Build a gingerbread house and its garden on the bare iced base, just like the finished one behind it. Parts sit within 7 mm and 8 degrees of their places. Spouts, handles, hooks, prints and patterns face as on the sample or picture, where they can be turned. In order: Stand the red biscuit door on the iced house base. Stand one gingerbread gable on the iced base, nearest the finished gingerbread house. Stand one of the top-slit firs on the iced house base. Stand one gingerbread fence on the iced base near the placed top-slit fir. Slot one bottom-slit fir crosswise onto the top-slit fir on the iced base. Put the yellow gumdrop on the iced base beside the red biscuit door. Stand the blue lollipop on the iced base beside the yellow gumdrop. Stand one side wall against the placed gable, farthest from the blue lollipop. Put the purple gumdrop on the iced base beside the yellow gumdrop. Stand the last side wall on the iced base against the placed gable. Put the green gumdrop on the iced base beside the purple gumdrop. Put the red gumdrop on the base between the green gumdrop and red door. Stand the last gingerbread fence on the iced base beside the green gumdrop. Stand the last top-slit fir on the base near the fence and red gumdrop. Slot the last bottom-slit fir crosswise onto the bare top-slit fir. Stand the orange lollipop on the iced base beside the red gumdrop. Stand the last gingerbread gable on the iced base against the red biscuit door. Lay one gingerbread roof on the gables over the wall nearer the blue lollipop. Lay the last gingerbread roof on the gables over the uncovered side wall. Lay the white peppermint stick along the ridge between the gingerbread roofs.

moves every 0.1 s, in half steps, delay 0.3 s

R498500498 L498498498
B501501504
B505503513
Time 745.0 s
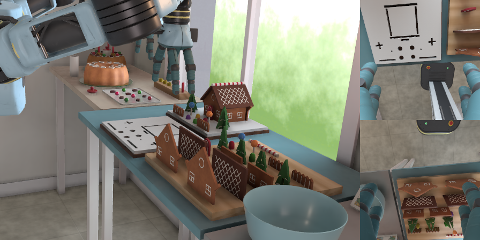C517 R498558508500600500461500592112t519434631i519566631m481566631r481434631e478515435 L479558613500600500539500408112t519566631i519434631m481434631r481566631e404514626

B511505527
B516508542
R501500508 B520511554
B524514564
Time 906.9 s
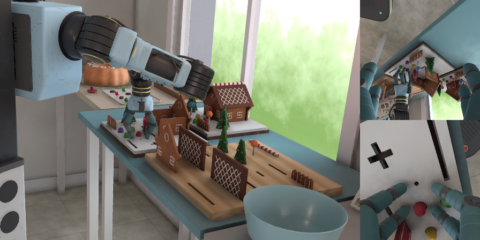C517 R473626615499600500401499487032t519475631i519523631m481523631r481477631e512565549 L403577659551585486530498595112t519566631i519434631m481434631r481566631e305535636

R500380498i500505501
R500380498
R500384498m500501500e505450518
R500402498e507444514
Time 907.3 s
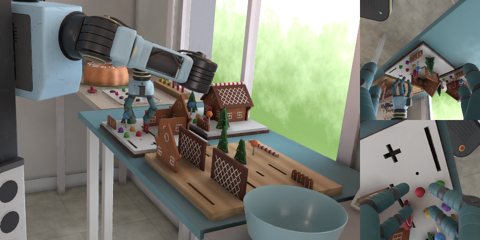C517 R473611615499600501401499487026t519478631i519521631m481521631r481479630e514560550 L403577659551585486530498595112t519566631i519434631m481434631r481566631e304535636

R500426498e507444510
R500456498
hold
hold
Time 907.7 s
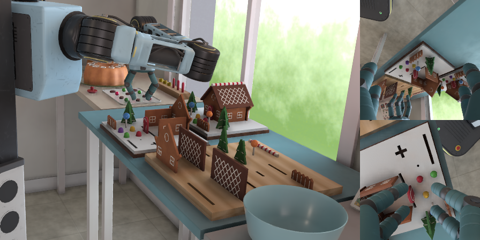C517 R473591615499600501401499487030t519477631i519523631m481523631r481477631e515551552 L403577659551585486530498595112t519566631i519434631m481434631r481566631e304535636

hold
B499499500
B495492500
B488479500
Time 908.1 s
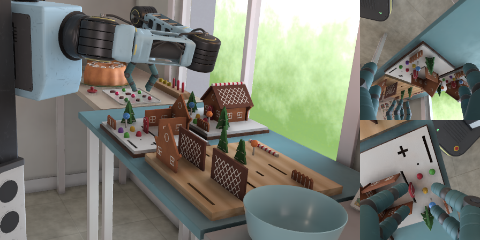C517 R473586615499600500401499487030t519477631i519523631m481523631r481477631e516547553 L403577659551585486530498595112t519566631i519434631m481434631r481566631e304535636

B479465499
R507498485 B473456499
B472453498
B475457499
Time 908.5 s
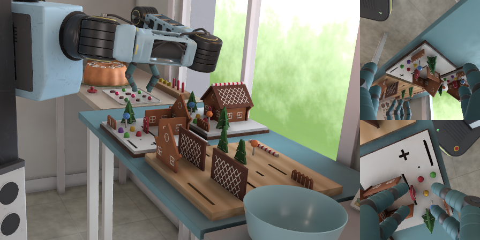C517 R475586611499600499401499487030t519477631i519523631m481523631r481477631e518547549 L405578655552584485530498595112t519566631i519434631m481434631r481566631e306535633

B481468499
B490483500
hold
hold
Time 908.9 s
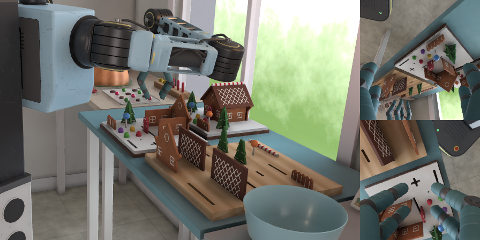C517 R486586589499600501401499488030t519477631i519523631m481523631r481477631e527547530 L416576633551585486531497595112t519566631i519434631m481434631r481566631e316535614

hold
hold
hold
hold
